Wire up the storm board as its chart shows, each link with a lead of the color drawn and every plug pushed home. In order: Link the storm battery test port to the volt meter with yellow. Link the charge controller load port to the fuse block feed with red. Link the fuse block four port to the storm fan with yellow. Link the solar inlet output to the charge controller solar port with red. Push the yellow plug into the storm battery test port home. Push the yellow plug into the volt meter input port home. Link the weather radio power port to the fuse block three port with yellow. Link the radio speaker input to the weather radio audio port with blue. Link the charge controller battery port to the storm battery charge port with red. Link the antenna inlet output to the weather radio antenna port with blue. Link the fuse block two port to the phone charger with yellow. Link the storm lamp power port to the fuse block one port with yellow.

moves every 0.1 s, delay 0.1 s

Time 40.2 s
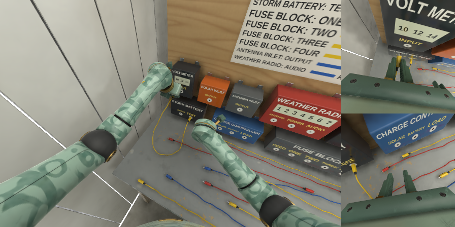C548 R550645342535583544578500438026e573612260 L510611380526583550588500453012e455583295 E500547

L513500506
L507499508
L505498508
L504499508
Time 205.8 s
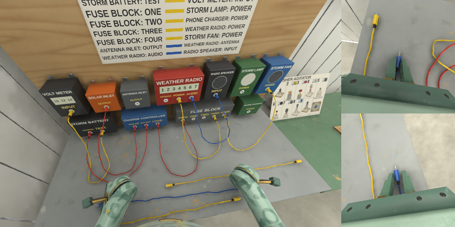C548 R596669290557582506510500401011e579615217 L432669274443582495491500600012e445615208 E500547

hold
R500499501 L500500500
R499495500 L500497500
R497489501 L501493501
R492484501500498500500 L503488501
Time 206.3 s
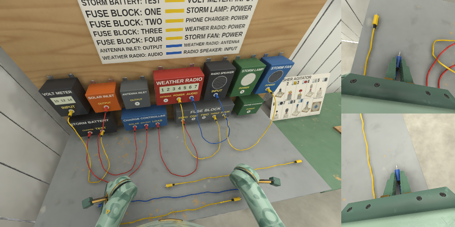C548 R595668290557582506510500401011e578616216 L432668274443582495491500600012e445615207 E500547

R486480504500494500500 L504484502500501500500
R480478507500490500500e498501500 L505482505500504500500
R474478511500486500500e499501502 L506482510500507500500
R470479514500484500500e499501505 L506483515500509500500
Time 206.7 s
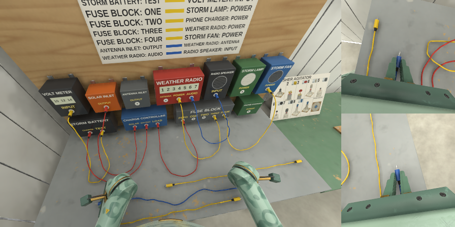C548 R588659292556582512521500402011e576616215 L434661275443582497495500600012e448615207 E500547

R467480515500482500500e499501507 L506484517500511500500
R466481515500481500500e499501508 L507485519500513500500
R466481515500481500500e499502510 L507485519500513500500
R466481515500481500500e499502512 L507485519500513500500
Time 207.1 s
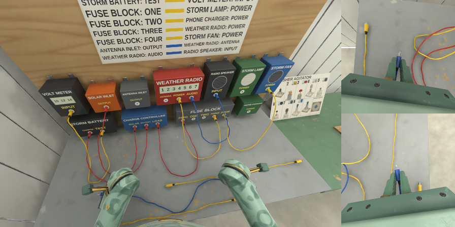C548 R574651299551582527547500412011e576617219 L437655283443582507512500599012e446616211 E500547

R466481515500481500500e498502513 L508485519500513500500
R466481515500481500500e497502515 L507485519500513500500
R465481515500481500500e496502517 L507485520500513500500
R466481515500481500500e495502518 L507485519500513500500
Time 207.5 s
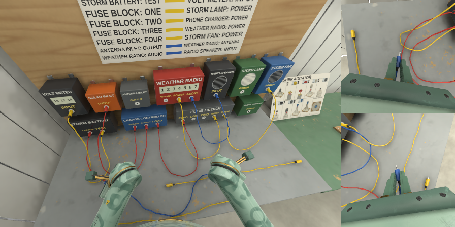C548 R559642305541582540570500428011e574618225 L440648291446582518531500595012e443617216 E500547

R466481515500481501500e495501519 L507485519500513500500
R466481515500481501500e494501521 L507485519500513500500
R466481515500481500500e492500522 L507485519500513500500
R466481515500481500500e491499523 L507485519501513500500
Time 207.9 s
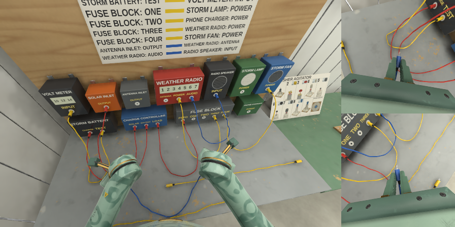C548 R545634312528582550587500451011e571618234 L443642299450582528549500587012e440618223 E500547

R466480515500481500500e491498524 L507485519501513499500
R466480515500481501500e490498525 L508485519500513499500
R467481517500482501500e489497526 L508485519500513500500
R469482519500483500500e488495528 L507484519500513500500
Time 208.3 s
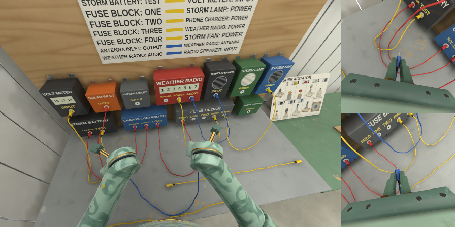C548 R530626318513582556597500477011e567617245 L446635308457582538565500576012e438619230 E500547

R471483524500485500500 L507484519500513500500
R475484529500487501500 L507485519500513500500
R480484534500489501500 L507485519500513500500e492498520
R483485538500491500500 L507485519500513500500
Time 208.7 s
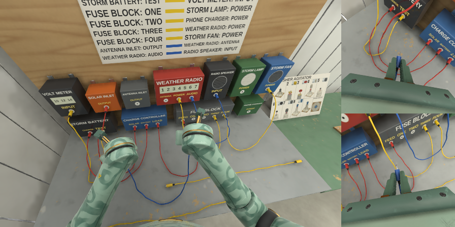C548 R518619329501582557600500498011e561613259 L449629316465582545579500561012e435618238 E500547

R484486541500493500500 L507485519500513500500
R485486542500493501500e497479538 L508485520500513500500
R486487539501493501500e500478535 L507486518500513499500
R488488534501494501500e499480529 L506487515500511499500
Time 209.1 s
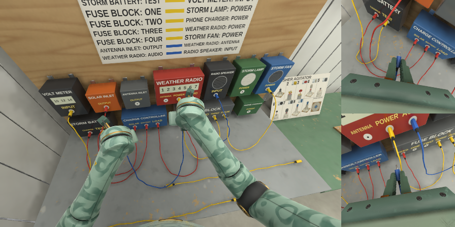C548 R511613347494582557599500510011e559605275 L453623324474582551589500545012e433617246 E500547

R491491526501496501500e498484522 L505490512500508500500
R494493518501497500500 L503493508501506500500
R497496510 L502495504
R499498504 L501497501500501500500
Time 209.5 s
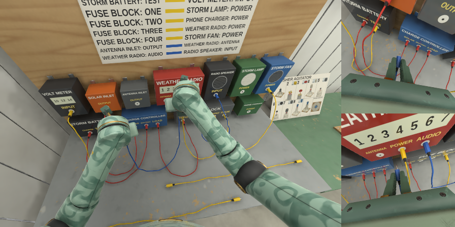C548 R507609357491582557599499516011e558599281 L454619329481582554594499534012e432616250 E500547

R500499500500500501500
R501500500
hold
hold
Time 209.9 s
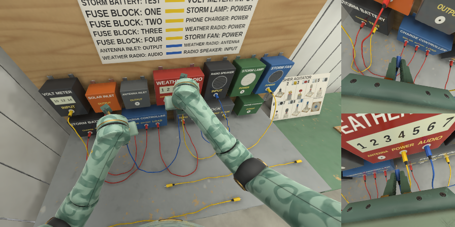C548 R507609358490582557599500516011e558599282 L455618329481582554594500534012e433616250 E500547

hold
hold
R501500499 L500500499
hold
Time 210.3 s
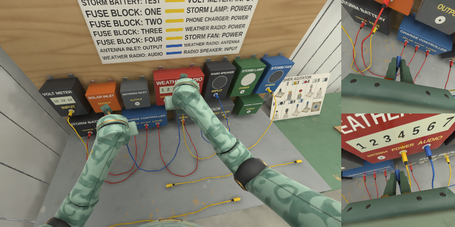C548 R507609358490582557599500516011e558599281 L455619329481582554594500534012e433616250 E500547

hold
hold
R496500500
R490501501
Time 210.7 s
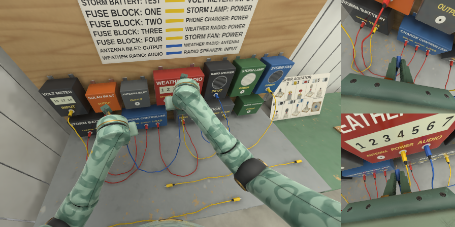C548 R507609357490582557599500516011e558599282 L455619329481582554594500534012e433616250 E500547

R483502503
R479502505
R480502507
R485501508
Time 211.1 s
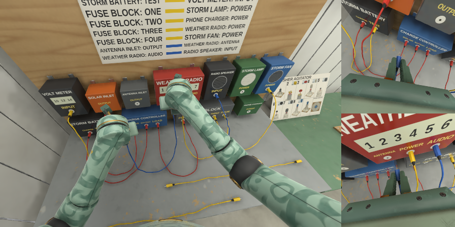C548 R500610359491582557599500516011e552597284 L455619329481582554594500534012e433616250 E500547

R491500508
R496499508
R498499509
R499499509
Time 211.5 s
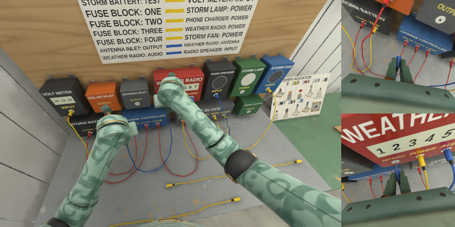C548 R496611363490582557599500516011e550594286 L455619329481582554594500534012e433616250 E500547

R499500508
R499500508
R499500509
R499500509
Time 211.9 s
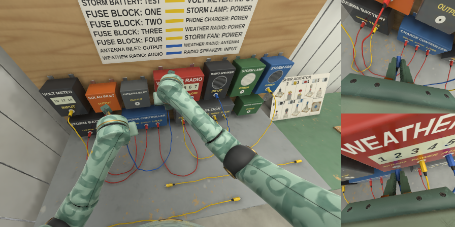C548 R496611366490582556599500516011e549592288 L455619329481582554594500534012e433616251 E500547

R499500509501500500500
R499500510
hold
hold
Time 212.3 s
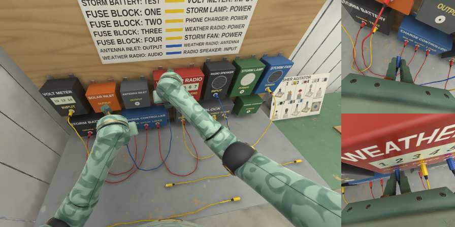C547 R495611368491582556599500517011e549590290 L454618329481582554594500534012e432616251 E500547

hold
R500500502
R500500498
hold
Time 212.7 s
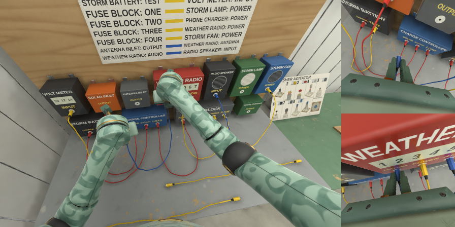C548 R495611367491582556599500517011e549591288 L455619329481582554594500534012e433616250 E500547

R500500498
hold
hold
R500500498500500500512
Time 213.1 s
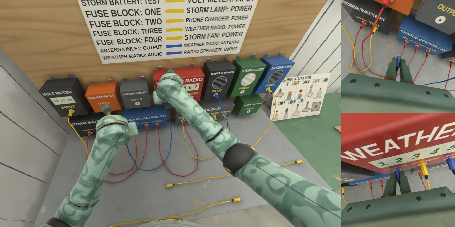C548 R496611367490581557599500516011e550592288 L455619329481582554594500534012e433616250 E500547

hold
hold
hold
R501499499
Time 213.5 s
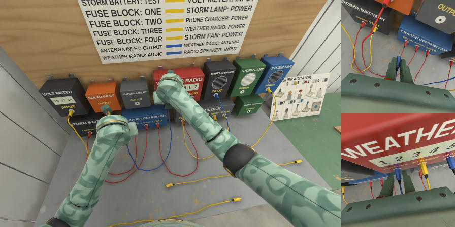C548 R496611367490581557599500516023e550592288 L455619329481582554594500534012e433616250 E500547

R501497498 L501498504500502500500
R501494495 L501495510500503500500
R501489490e501502499 L500491519500505500500
R502486484 L501487526500507500500
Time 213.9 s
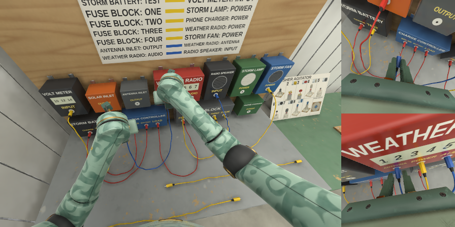C548 R496608365490581557599500517023e550592287 L455617333483582555595500530012e432614254 E500547

R504484477 L501485530500508500500e493488529
R506484471 L501484531501508500500
R511490466500502499500 L501487526501507500500
R516500463499504499500 L501490518501505500500
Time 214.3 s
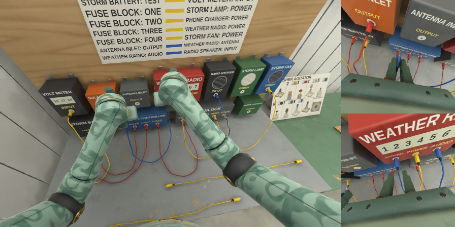C548 R499602353491581558599500516023e549598281 L455611346489582556598500519012e430609266 E500547

R523510464499507500500 L500494509501503500500
R527518465499508500500e512524468 L500497504
R531524466499509499500
R532527467500510499500
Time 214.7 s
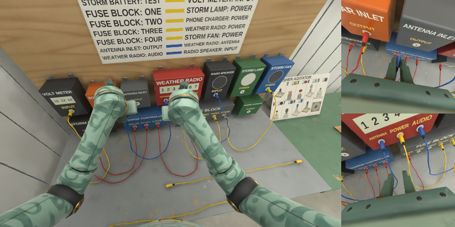C548 R510609338497582558600500505023e554609267 L455610349490581557599500516012e429608268 E500547

R531529468500510499500
R529530471499509499500
R524534479499509500500e530509475
R518538488500508500500e529504483
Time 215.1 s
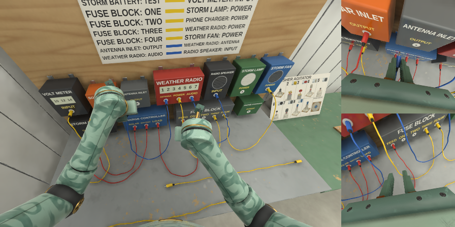C548 R522622327505582557600500491023e565615254 L455610349490581557599500516012e429608269 E500547

R511538497500507500500e522501491
R504534502499506500500e514499498
R501526503499504500500
R500517503500502500500
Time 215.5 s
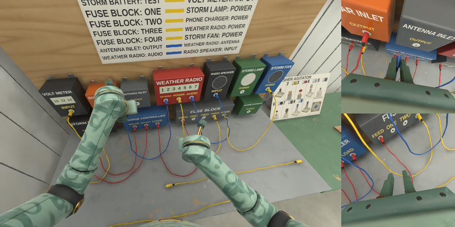C548 R525637327510582556598500482023e572615252 L455610349490581557599500517012e429608268 E500547

R500508502
hold
hold
hold
L504500501
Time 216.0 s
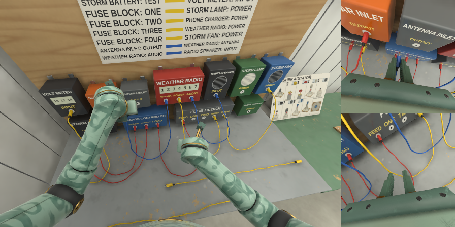C548 R524639327510582556598500482023e572615252 L455610349490581557599500517012e429608268 E500547

L509500504
L516501508
L520502511
L519502512
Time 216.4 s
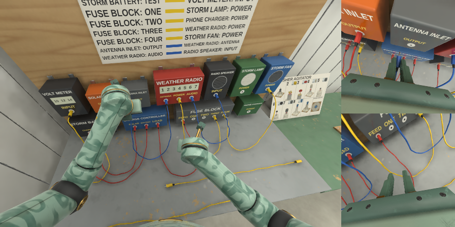C548 R524639327510582556598500482023e572615252 L461610352490582557599500517012e433607271 E500547

L514501511
L507500510
L501500509
L499500509
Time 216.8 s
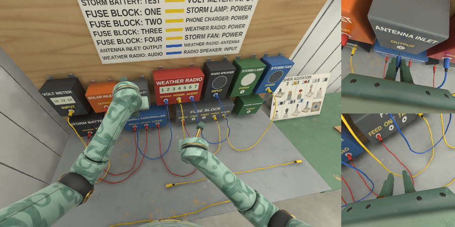C548 R524639327510582556598500482023e572615252 L465611357490581557599500517012e435604275 E500547

L498499509
L498499508
L499499508e494495506
L499500509
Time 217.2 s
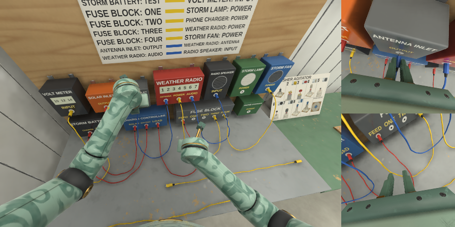C548 R524639327510582556598500482023e572615252 L464611360490582557599500517012e434603278 E500547

L498500510
L498500509
L498500509
L499500506
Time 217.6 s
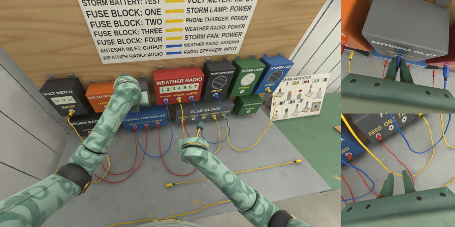C547 R524639327510582556598500482023e572615252 L464611362490582556599500516012e434601280 E500547

hold
hold
L500500502
L500500498
hold
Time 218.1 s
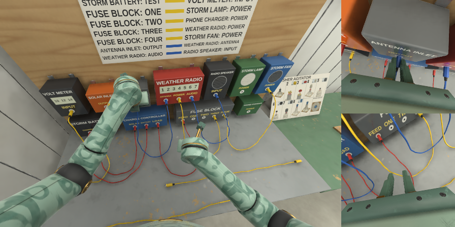C548 R524639327510582556598500482023e572615252 L464611362490582557599500517012e434602279 E500547

L501500498
hold
hold
L501500498500500500512
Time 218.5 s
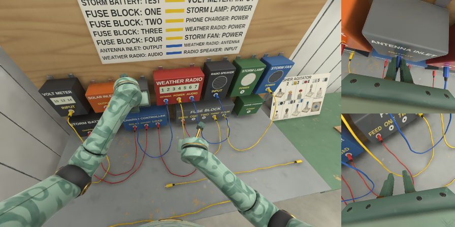C548 R524639327510582556598500482023e573615252 L464611362490581558599500517012e434602278 E500547

hold
hold
hold
R501499499 L500499499
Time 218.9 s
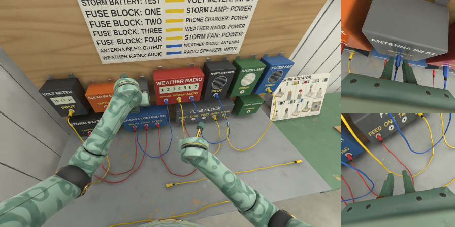C548 R524639327510582556598500482023e572615252 L464611361490581558599500517024e434602278 E500547

R503496496500502500500 L500497498
R507492492500504500500 L501493495
R512486485500506500500 L502489489
R517481479500509500500 L503485483
